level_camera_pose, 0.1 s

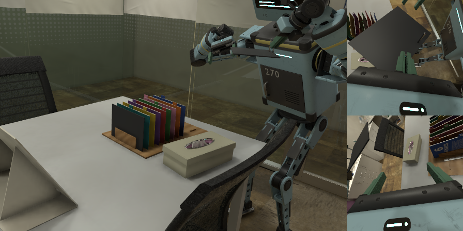R 244 218 1452, -16 50 -85, -81 43 40, 110. L 383 110 1144, -27 71 65, 92 0 38, 4. Base. Camera 576, 2 34 94, 100 -7 0
R561555613484550415419543540110 L596528536473571565592500538004 B500500500

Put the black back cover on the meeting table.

L596527536473570565592500538000 B507465530
